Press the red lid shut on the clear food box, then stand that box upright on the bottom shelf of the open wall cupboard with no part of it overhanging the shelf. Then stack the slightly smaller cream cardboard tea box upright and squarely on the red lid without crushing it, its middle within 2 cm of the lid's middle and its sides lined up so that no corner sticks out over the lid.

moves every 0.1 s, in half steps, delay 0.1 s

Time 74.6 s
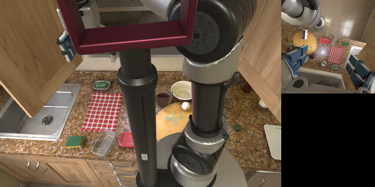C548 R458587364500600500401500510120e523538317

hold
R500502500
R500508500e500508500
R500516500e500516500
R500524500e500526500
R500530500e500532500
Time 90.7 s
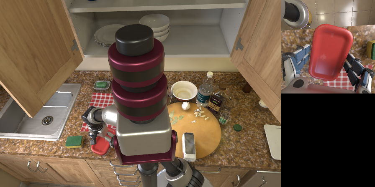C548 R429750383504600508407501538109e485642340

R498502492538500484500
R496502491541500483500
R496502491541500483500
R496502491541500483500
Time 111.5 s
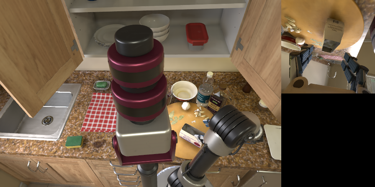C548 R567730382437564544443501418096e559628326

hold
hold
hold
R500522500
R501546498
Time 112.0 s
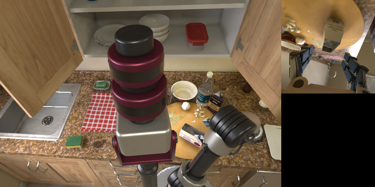C548 R567730382438564544443501418096e559628326

R503572499
R503580499498502499482
R500578500
R500566500
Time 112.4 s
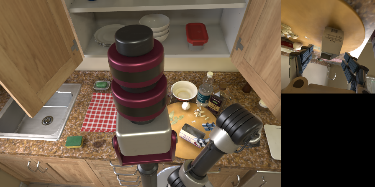C548 R567743382438564544442500418093e570634332

R500550500500500500500
R501534498
R501518498
hold
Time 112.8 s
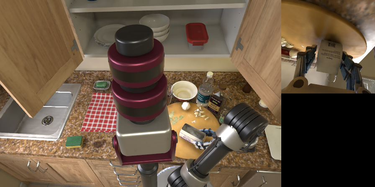C548 R567752382437564544442500418078e575638335

hold
R500500500
hold
R500500500500500500486
hold
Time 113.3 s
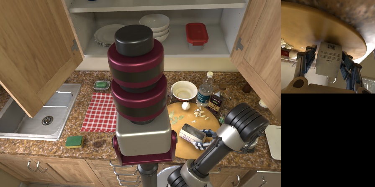C548 R567753382438564544442500418078e575638335

hold
hold
hold
hold
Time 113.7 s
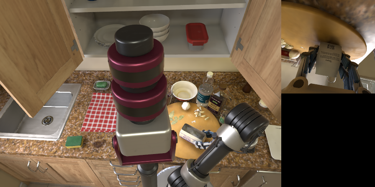C548 R567753382438564544442500418065e575638335

R500486500
R500460500
R496428503
R491404504
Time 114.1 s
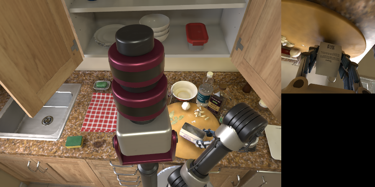C548 R567746382438565544442500419065e570634333

R478392511500502500500
R464392517500506500500
R447396524502508501500
R437402530501508503500
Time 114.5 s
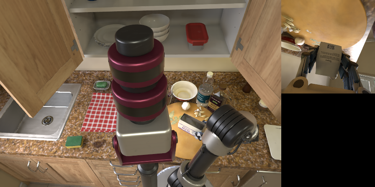C548 R561726385440565546439500421065e551625323

R435404533501506503500
R436402534
R440398531
R447398531502494501500
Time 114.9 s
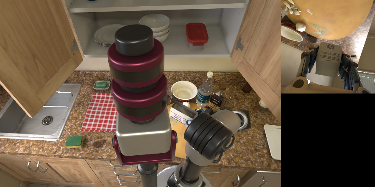C548 R548707391441565548437500422065e534622313

R454394530502488501500
R461390531501484503500
R467386528501484503500
R475384525503486504500
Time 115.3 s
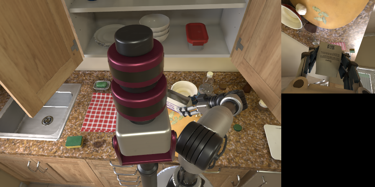C548 R540686397437565542444500417065e530622309

R483384523504490502500
R490382522
R496382520502502501500
R503380520501506503500
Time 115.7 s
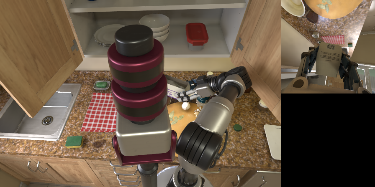C548 R538663401436565540447500415065e530622309

R506380519501510503500
R508382518502512501500
R511382517502516501500
R514384516502518501500
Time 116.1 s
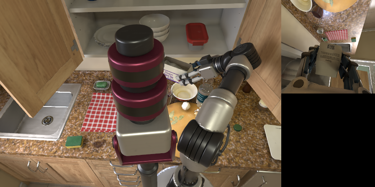C548 R539640404439565545441500419065e532622312

R517388516501518503500
R515400515501516503500
R511414513502514501500
R508434511502512501500
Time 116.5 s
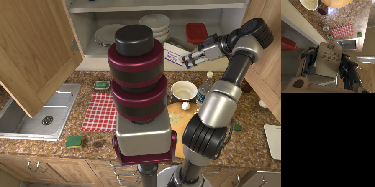C548 R542620407444565551432500427065e537623318

R505456507502508501500
R504478505
hold
hold
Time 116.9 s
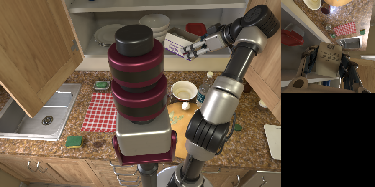C548 R543615408446565553430500429065e539623321

R500500500502500501500
hold
hold
R505500512502510501500
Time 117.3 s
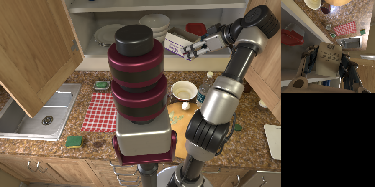C548 R543615408446565554430500429065e539623320

R511500526502520501500
R517500541500532500500
R521502550500538500500
R525502554500542500500
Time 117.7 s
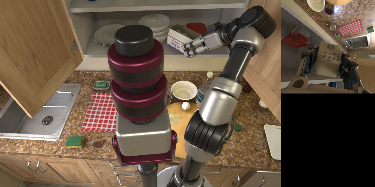C548 R545615415457565563418500443065e537623319

R525502554502542501500
R525500554502544501500
R525502554502544501500
R525500554502544501500
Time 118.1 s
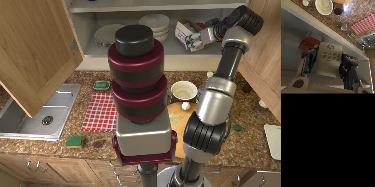C548 R550616425476564573405500468065e536623319

R524502556500544500500
R524502556500542500500
R524504556500540500500
R522502564503534499500
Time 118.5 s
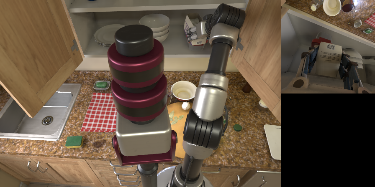C548 R555616436497565576400500496065e536623324

R519506571503524499500
R512510570502514501500
R507514558
R503516536
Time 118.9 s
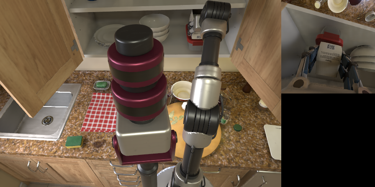C548 R558618449506565576400500508065e538626336

R502518517
hold
R500504500
hold
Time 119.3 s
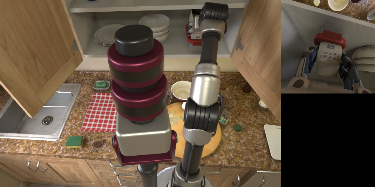C548 R558620451506564577400500508065e538626336

hold
R500502500498500499515
hold
hold
R500500500
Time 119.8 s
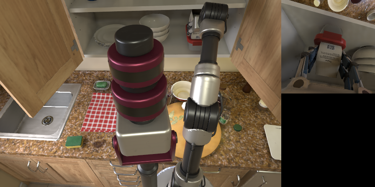C548 R558621451506565576400500508074e538626337

hold
hold
R499500497500500500540
R498498474
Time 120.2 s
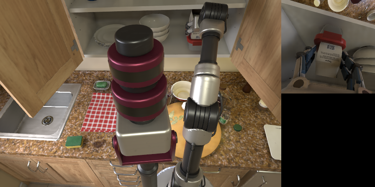C548 R558621451506565576400500508082e538626337

R496496444
R494492410
R490492395
R490494400500500500500
